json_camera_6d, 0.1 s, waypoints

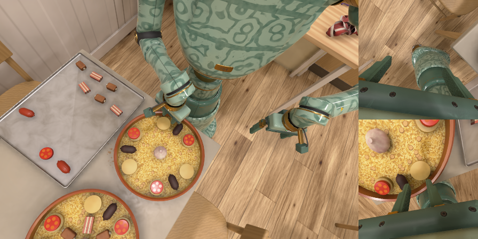R -35 -10 705, -15 36 92, -70 -69 16, 33. L 324 49 714, -16 34 93, -98 -17 -11, 110. Base. Camera 1518, 15 -35 -93
{"right": {"position": [-0.035, -0.010, 0.705], "rotation": [-0.695, 0.626, -0.352, -0.703, -0.694, 0.155], "gripper": 0.033}, "left": {"position": [0.324, 0.049, 0.714], "rotation": [-0.117, 0.925, -0.360, -0.980, -0.166, -0.107], "gripper": 0.110}, "base": [0.000, 0.000, 0.000]}

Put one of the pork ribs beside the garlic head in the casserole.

{"right": {"position": [-0.095, -0.052, 0.710], "rotation": [-0.843, 0.445, -0.302, -0.517, -0.827, 0.223], "gripper": 0.033}, "left": {"position": [0.324, 0.049, 0.714], "rotation": [-0.115, 0.924, -0.364, -0.982, -0.162, -0.101], "gripper": 0.110}, "base": [0.000, 0.000, 0.001]}
